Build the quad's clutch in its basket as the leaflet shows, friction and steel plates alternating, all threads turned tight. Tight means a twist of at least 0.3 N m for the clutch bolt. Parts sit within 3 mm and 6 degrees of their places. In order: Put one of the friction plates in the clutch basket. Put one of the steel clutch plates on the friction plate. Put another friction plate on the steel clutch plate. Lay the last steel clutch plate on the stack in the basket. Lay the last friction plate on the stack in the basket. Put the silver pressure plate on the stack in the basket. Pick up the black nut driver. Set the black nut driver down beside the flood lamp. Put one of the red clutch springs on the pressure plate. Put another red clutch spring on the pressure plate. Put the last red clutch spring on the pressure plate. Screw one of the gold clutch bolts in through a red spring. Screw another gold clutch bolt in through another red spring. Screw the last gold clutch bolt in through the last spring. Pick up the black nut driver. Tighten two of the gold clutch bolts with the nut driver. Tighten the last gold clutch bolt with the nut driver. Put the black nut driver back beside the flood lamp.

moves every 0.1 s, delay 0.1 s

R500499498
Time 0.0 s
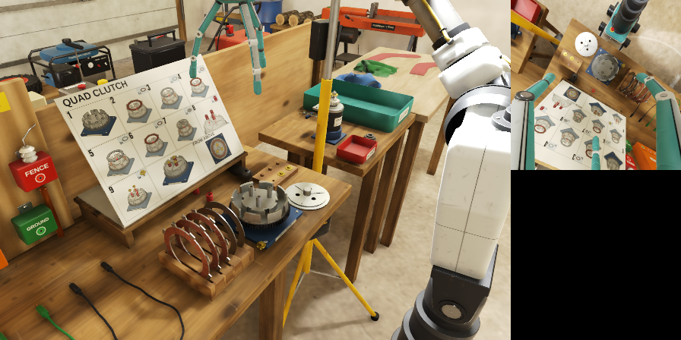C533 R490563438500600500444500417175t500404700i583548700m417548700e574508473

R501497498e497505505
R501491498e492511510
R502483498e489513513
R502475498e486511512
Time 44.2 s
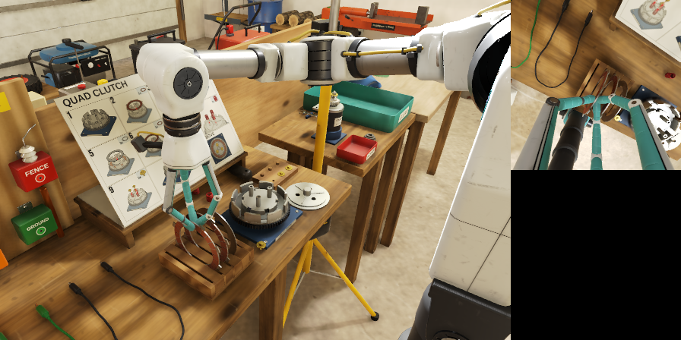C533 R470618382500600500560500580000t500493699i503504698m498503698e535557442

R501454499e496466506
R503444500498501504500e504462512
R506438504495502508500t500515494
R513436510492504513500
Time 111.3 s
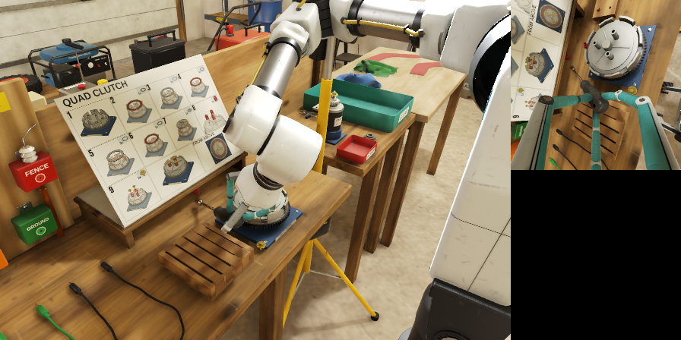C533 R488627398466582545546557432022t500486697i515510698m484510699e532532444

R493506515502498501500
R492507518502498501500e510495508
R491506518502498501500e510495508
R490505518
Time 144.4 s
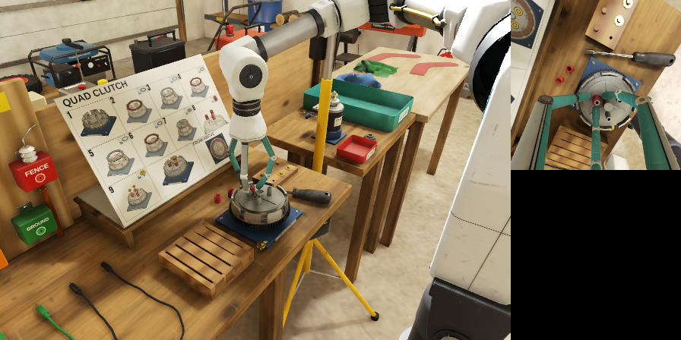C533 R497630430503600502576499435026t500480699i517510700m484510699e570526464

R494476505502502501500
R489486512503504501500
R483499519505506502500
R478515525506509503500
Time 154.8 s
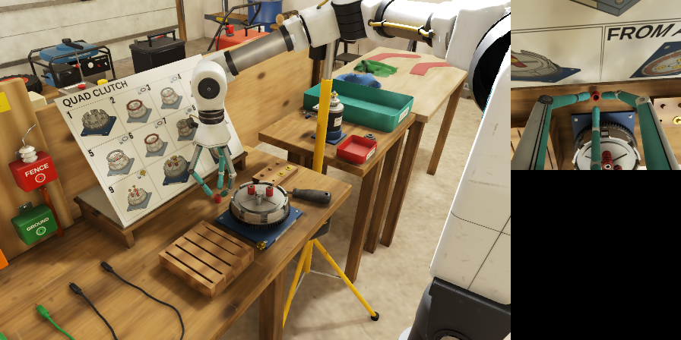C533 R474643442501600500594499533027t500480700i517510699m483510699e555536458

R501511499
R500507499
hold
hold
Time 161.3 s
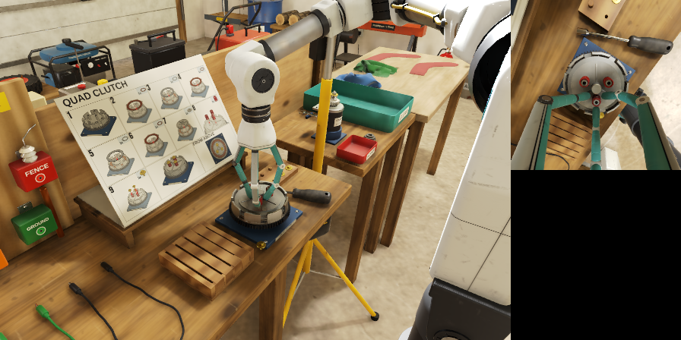C533 R501631419502600497581497441026t500481699i517510699m483510699e571526464

R500482499e506490501
R501482499
R501487498
hold
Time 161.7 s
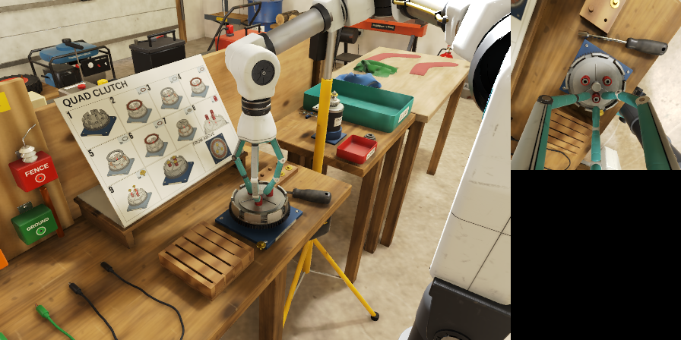C533 R501626419502600498581497441026t500481699i517510699m483510699e572523464

hold
hold
hold
R500499499t500496502i504502502m496502502
Rt500477505i520511505m480511505
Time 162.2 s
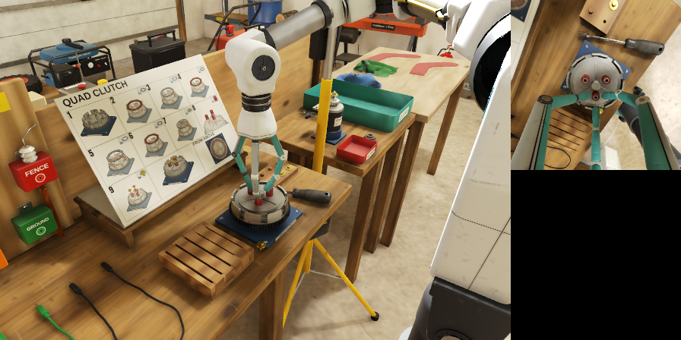C533 R501625419502600497581497441029t500479700i518511700m482511700e572523464

Rt500451505i543524505m458524505
Rt500443500i551529500m446531499
Rt500453495i543525495m457525495
Rt500474495m477513494
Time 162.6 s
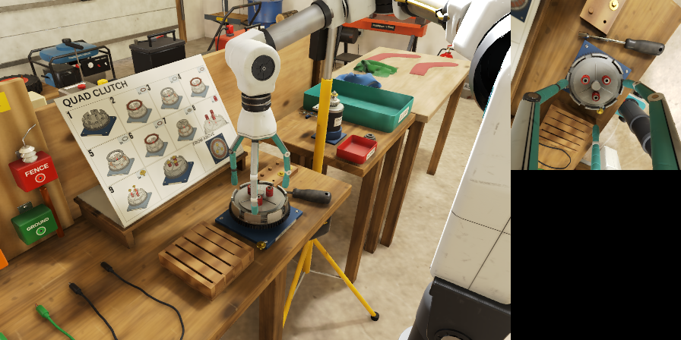C533 R501625419502600497581497441160t500414702i574543703m425544702e572523464

hold
hold
hold
R500495498500496500500t500505500i496498499m505497500
R500491497500490500500t500511500i491495499m510494500
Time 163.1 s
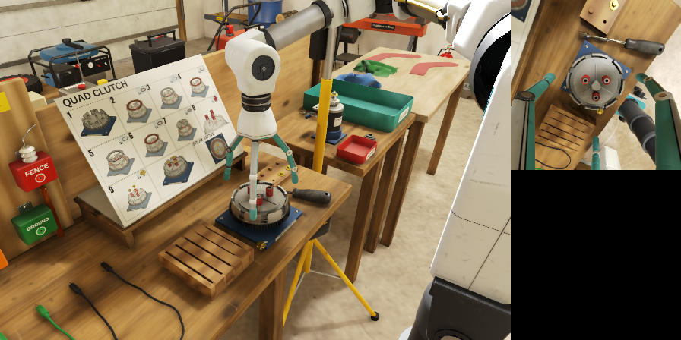C533 R501625419502600497581497441175t500404700i583548700m417548699e572523464

R500485495500481500500t500511500i491495500m511494500
R500482493500474500500t500511500i490494500m510494500
R500480490499466500500t500511500i490494500m510494500
R500480487499459499500t500511500i490494500m510494500
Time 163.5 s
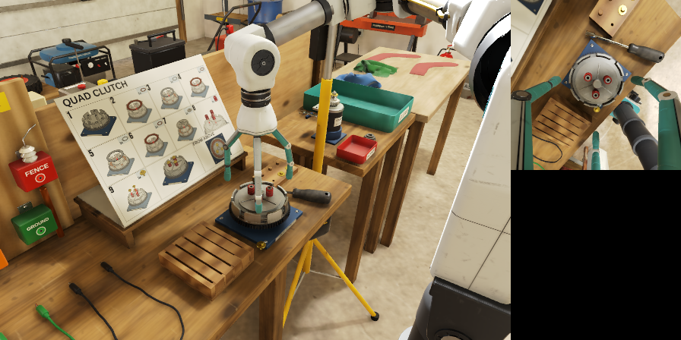C533 R501621418503600498591497458146t500420700i569540700m432539700e572521464

R500482485499454499500t500511500i490494500m510494500e493493497
R500486482499452499500t500511500i490494500m510494500e491495497
R500492480498451499500t500511500i490494500m511494500e490497497
R500499479498450499500t500511500i490494500m511494500e488502497
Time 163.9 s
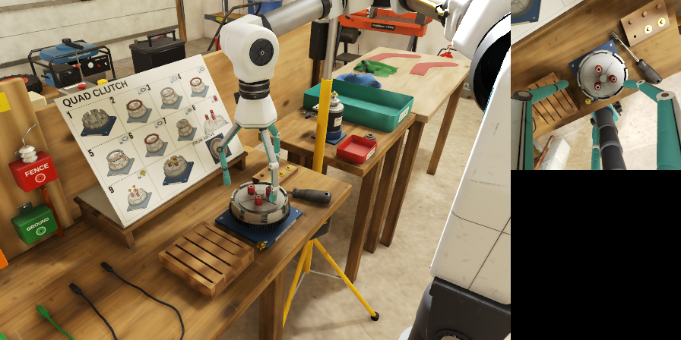C533 R501616415504600498600496500119t500433700i557533700m444532699e569519463

R500505480497450499500t500511500i490494500m511494500e488504497
R500510482497450499500t500511500i490494500m511494500
R501513484497450499500t500511500i490494500m510494495
R501515485497450499500t500512493i490494491m510494484
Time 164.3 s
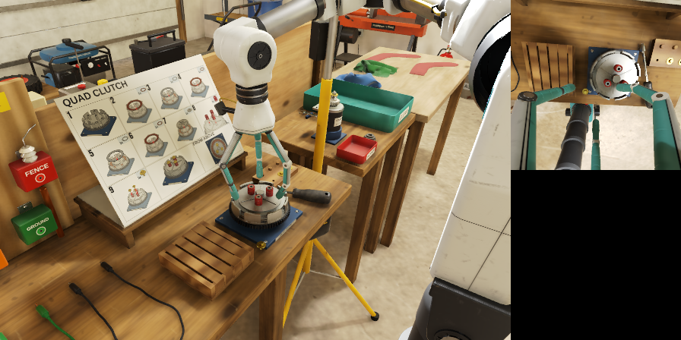C533 R502618408507600499582495557084t500450700i543524700m460523699e564521461

R501517486497450499500t500512482i489494481m510494473
R501519486497451499500t500512471i490494470m510495475e488512497
R500521487497453500500t500511477i491495478m509495486e488511496
R501524487496457500500t500511488i492496489m508495495
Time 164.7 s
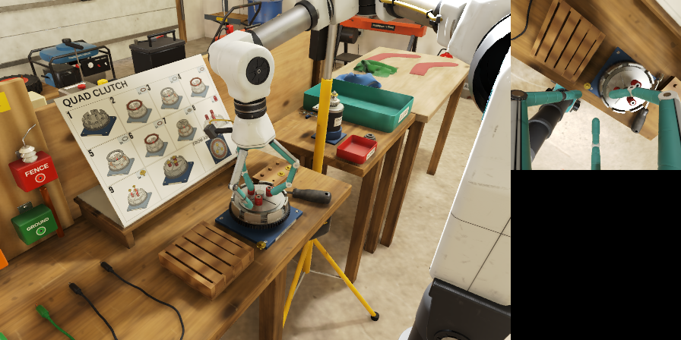C533 R502623404508600499540497591047t500468674i526515673m476514669e559524460

R502529488497464500500t500510497i492496498m505497499
R502535488498472499500t500506500i496498500m503498500
R502542488499482500500t500501500i499499500m502499500
R503546489t500503498i496498498m505497498
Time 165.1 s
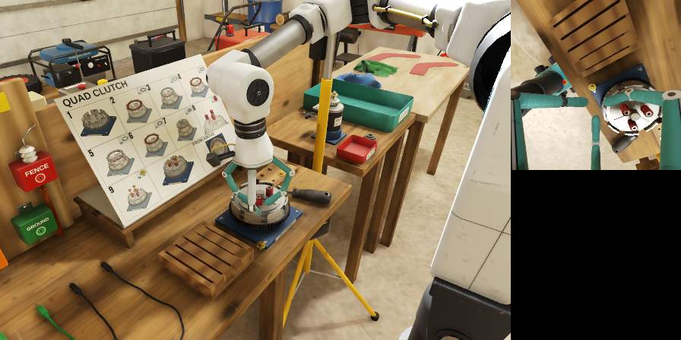C533 R502633401509600500503500600029t500479668i518511667m482510667e555530458

R503542491t500501500i499499500m501500500
R503534494m499501501
R502521496
R501511497500500500500
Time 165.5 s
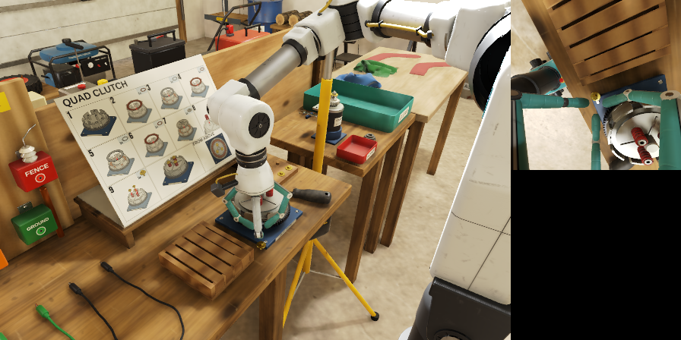C533 R503646399509600500497500600026t500480668i517510667m483510667e552537457

hold
hold
hold
hold
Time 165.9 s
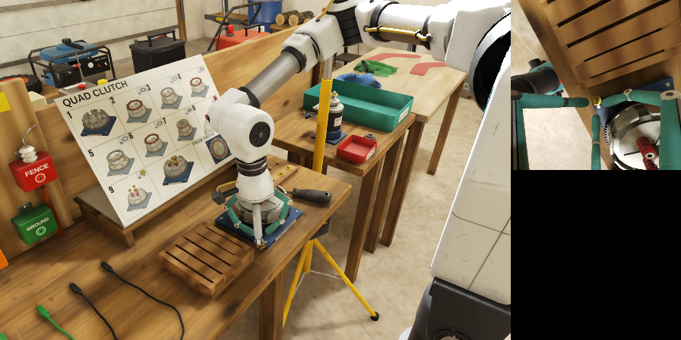C533 R503648398509600500497501600027t500480668i517510667m483510668e552538457

R501504499
R501510499
R501514499e499507499
R501514499e499507499
R501513499e499506499
